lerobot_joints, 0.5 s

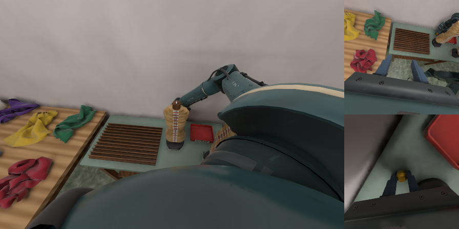R joints 73 50 -124 72 -85 42 -71, 442 -392 777, -1 1 -100, -100 -7 1, 28. L joints 36 49 -4 119 82 -98 -10, 450 249 1178, 40 -50 -77, -78 -63 0, 53. Torso joints 504. Base. Head -40 47. Camera 90 -51 1431, 52 -44 -74, -64 -76 0
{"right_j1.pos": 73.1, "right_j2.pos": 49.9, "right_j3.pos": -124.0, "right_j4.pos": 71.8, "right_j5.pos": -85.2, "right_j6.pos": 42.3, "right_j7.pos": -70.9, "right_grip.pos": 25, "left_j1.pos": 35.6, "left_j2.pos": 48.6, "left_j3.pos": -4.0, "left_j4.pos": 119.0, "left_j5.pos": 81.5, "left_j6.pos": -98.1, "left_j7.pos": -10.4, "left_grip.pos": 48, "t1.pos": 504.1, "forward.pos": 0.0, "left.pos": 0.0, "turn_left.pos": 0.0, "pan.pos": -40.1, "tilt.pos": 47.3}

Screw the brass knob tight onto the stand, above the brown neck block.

{"right_j1.pos": 88.8, "right_j2.pos": 59.3, "right_j3.pos": -122.6, "right_j4.pos": 88.0, "right_j5.pos": -89.0, "right_j6.pos": 56.5, "right_j7.pos": -67.5, "right_grip.pos": 21, "left_j1.pos": 35.5, "left_j2.pos": 48.6, "left_j3.pos": -3.9, "left_j4.pos": 119.0, "left_j5.pos": 81.5, "left_j6.pos": -98.1, "left_j7.pos": -10.4, "left_grip.pos": 48, "t1.pos": 504.3, "forward.pos": 0.0, "left.pos": 0.1, "turn_left.pos": 0.0, "pan.pos": -40.1, "tilt.pos": 47.3}
